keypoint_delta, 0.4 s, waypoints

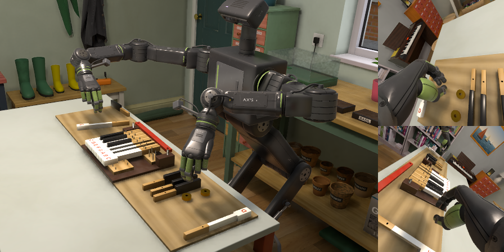R -343 557 1436, 11 98 -18, 45 -21 -87, 19, tips 15 30 124, 24 64 126, 7 63 125, -10 40 66, -22 39 60. L 23 569 968, -4 100 -1, 36 3 93, 5, tips 16 -39 122, 23 -58 124, 6 -59 124, -10 -40 64, -21 -39 57. Base. Camera 675, 1 40 92, 100 -4 0

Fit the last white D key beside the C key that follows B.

R499500500t500501500m500500500r500500500l501500500 L554500434489500512526501489t499508502i500496501m501496501r500500503l500500503 B500500500
